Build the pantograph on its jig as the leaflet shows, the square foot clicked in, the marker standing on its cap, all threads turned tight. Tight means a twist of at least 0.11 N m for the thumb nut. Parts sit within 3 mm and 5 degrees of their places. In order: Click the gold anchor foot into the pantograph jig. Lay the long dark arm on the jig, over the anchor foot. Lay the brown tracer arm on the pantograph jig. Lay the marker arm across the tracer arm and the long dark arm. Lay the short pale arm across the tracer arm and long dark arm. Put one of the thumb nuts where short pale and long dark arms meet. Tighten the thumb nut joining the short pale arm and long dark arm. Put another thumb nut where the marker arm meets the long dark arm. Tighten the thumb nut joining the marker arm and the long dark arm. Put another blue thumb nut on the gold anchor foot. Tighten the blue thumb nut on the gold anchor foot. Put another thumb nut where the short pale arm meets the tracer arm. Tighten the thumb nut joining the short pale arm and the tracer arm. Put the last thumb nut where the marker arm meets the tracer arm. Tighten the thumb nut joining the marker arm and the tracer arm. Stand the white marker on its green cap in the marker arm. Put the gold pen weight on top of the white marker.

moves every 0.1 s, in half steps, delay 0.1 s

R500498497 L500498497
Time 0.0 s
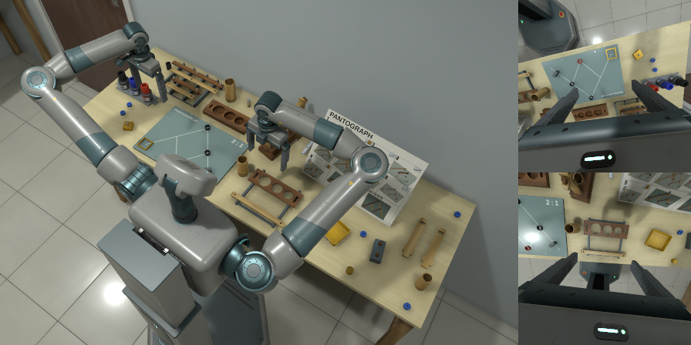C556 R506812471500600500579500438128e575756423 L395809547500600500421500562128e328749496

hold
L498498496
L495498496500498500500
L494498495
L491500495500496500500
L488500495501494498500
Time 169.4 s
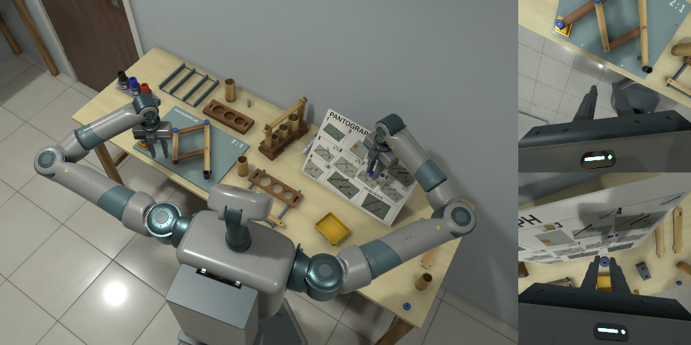C556 R597837474501600500557499418023e638789402 L405836492499600500600501500036e335789448

R447516549
R473508525
hold
hold
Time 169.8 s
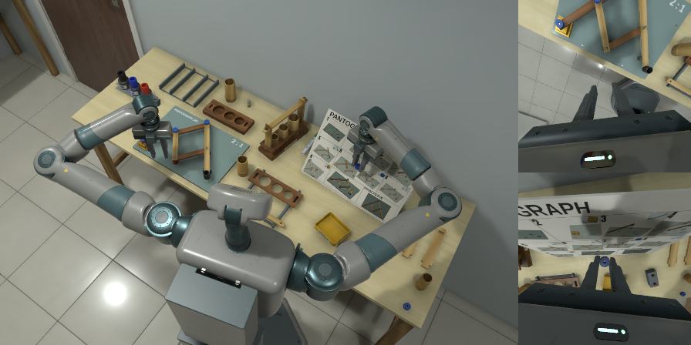C556 R591839480500600500565500424023e634790410 L405836492499600500600501500036e335789448

hold
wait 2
R500498497500498500500
R501498496
hold
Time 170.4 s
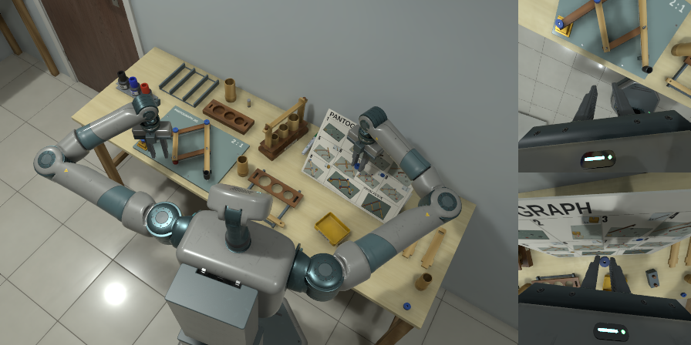C556 R591839481500600500565500424023e634790410 L405836491499600500600501500036e335789448

hold
B500501500
B498505499
B495514498
B492525496
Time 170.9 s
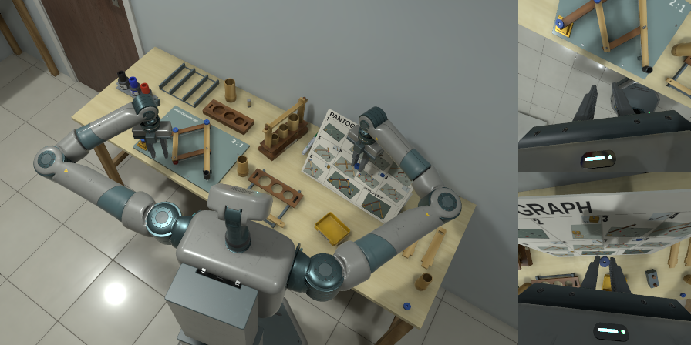C556 R590840480500600500565500424023e632790409 L405836492499600500600501500036e333789449

B489535494
B486544493
B483551492
B482558490
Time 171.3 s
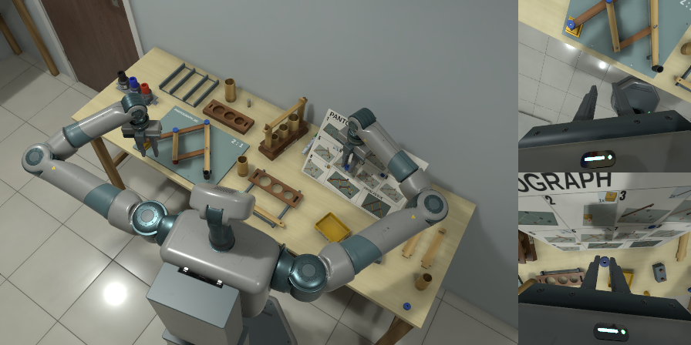C556 R576839479500600500564500423023e615790407 L391836494499600500600501498036e317789452

B480563489
B479566489
B478567489
B479568489
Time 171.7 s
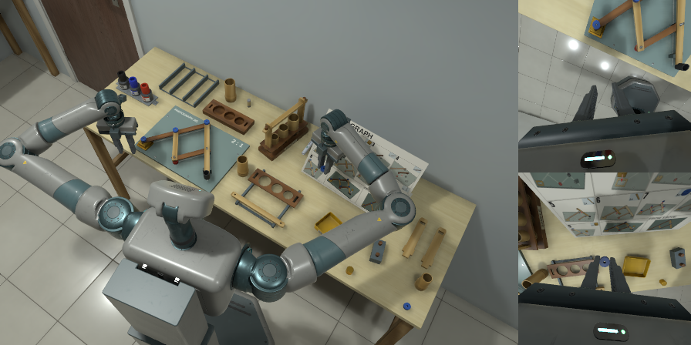C556 R552839478500600500562500421023e589790405 L368836498499600500600501495036e292789459

B479567489
B480563489
B481558490
B484552491
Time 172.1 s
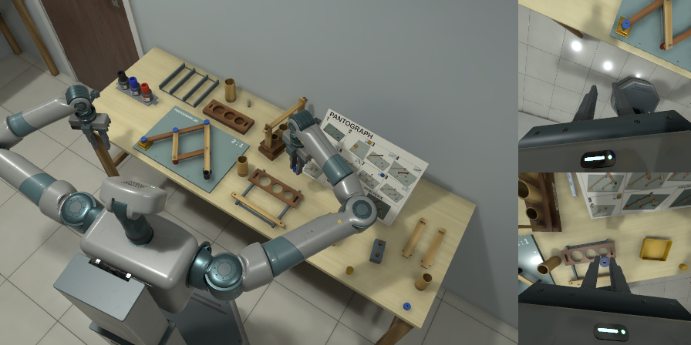C556 R527839477501600500559500419023e563790403 L343837503500600500600500492036e268789466

B486544493
B489535494
B491526496
B495516497
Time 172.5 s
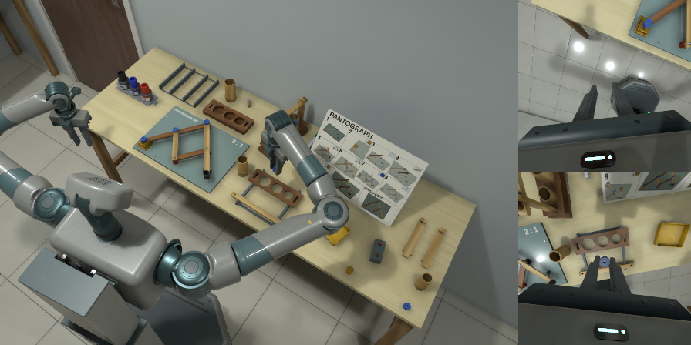C556 R511839477501600500558500418023e547791402 L328837507500600500600500490036e254789471

hold
hold
hold
hold
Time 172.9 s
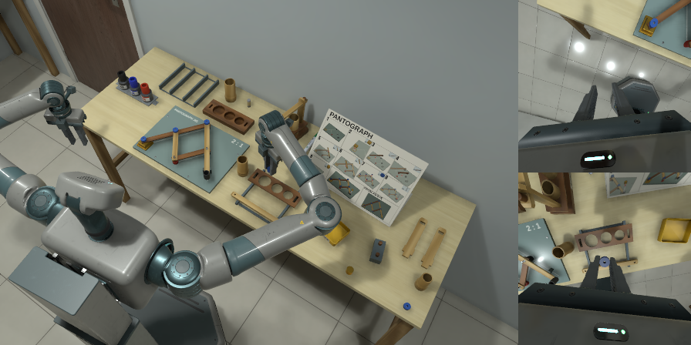C556 R510840477500600500557500418023e546791402 L327836507499600500599501490036e252789472

hold
hold
hold
hold
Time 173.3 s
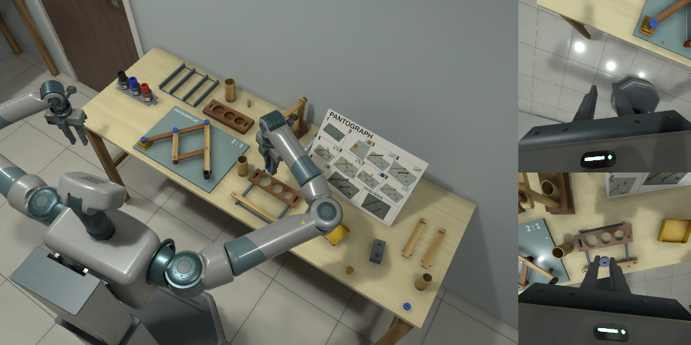C556 R509839477500600500557500418023e546790402 L326836507500600500599501490036e252789471

R468508509500488500500e489488522
R432516523500476500500e476482546
R391526538500460500500e460486574
R365532549500450500500e446502596
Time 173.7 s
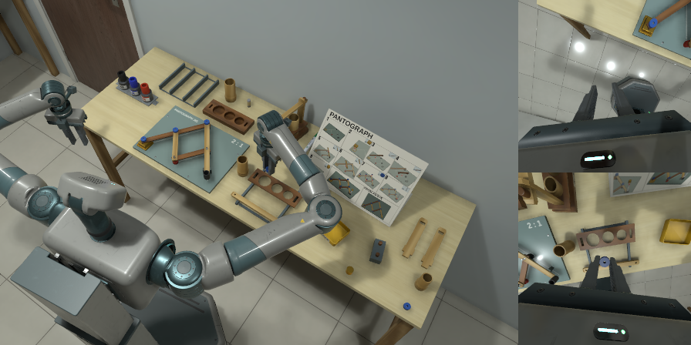C556 R504841479500600500563500422023e543788407 L327836507499600500599501490036e252789471

R351536553500444500500 Le502498501
R344538555502442501500
R342540557502442501500
R342538557502442501500
